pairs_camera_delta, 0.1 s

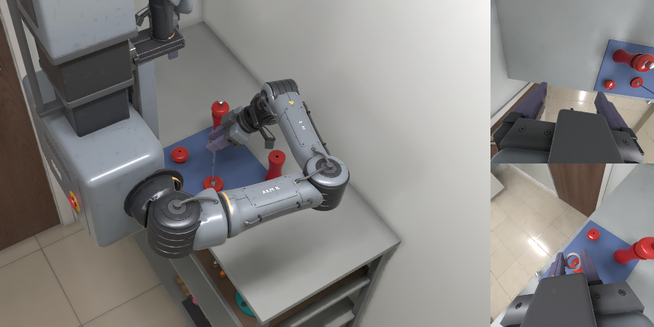R -85 -60 1776, -70 38 61, 12 -77 62, 31. L -235 -348 1907, -6 62 78, 54 68 -50, 94. Base. Camera 1566, 6 -62 -78

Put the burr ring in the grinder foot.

R: position x=-1 y=+17 z=+20 grip=-15
